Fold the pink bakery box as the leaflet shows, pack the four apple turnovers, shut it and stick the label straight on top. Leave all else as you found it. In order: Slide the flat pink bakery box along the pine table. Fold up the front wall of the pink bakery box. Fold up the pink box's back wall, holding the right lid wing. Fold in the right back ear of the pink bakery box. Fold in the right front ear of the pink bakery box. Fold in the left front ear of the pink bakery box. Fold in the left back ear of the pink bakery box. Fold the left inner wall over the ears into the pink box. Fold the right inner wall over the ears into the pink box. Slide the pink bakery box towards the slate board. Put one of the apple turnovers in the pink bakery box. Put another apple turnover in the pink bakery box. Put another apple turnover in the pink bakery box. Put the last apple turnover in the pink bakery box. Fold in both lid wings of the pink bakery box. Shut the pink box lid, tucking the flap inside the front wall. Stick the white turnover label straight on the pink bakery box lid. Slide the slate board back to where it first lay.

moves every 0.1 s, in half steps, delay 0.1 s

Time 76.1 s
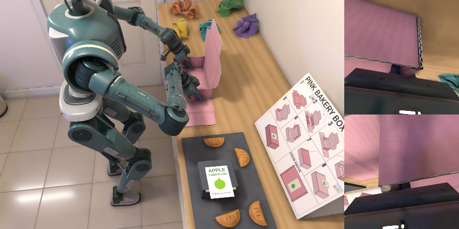C548 R531721475560580506490500600002e497669398 L520721536553584506493498600015e445680592

L500532510520500499500
L501532506516500499500
L502528502507500497500
L503512492489500494500
L504494487475498494500e481494517
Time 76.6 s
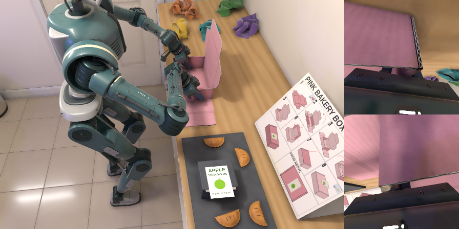C548 R531721475560580506490500600002e497669398 L520721537552585513494488599036e448680590

L504490489479498492500
hold
hold
hold
R504508499501502496528 L502500500500500500464
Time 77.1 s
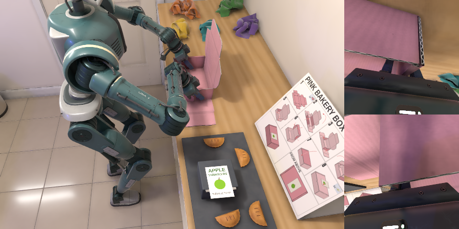C548 R531721475560580506491500600002e497669398 L520719535554584504493500600036e445679593

hold
L502502500
R500504498
hold
L500502498
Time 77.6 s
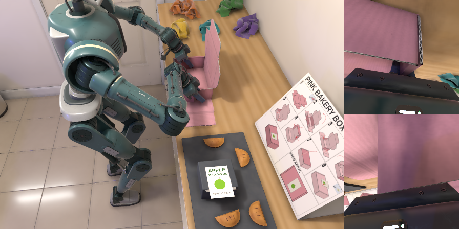C548 R532721475561579506491499600030e497669398 L521719535554584504493500600009e445679593

R498502498
R484488497
R472468495
R476430496e513470498
R487400496e519452497
